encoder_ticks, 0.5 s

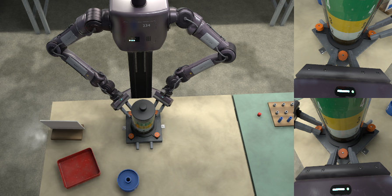R joints -4 55 -60 113 3 -15 -151, 330 -71 51, 49 59 -64, 77 -64 0, 32. L joints 39 55 -117 114 32 -25 -134, 329 77 51, 57 -51 -65, -67 -75 0, 32. Torso joints 811. Base. Camera 1251 -11 1643, -54 2 -84, 4 100 0
2000,2678,1365,3337,2081,1878,329,32,2495,2672,716,3340,2413,1763,528,32,811,0,0,2048

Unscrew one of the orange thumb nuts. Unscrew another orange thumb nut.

2006,2639,1370,3328,2101,1837,335,32,2533,2648,710,3329,2361,1769,548,32,810,0,0,2048
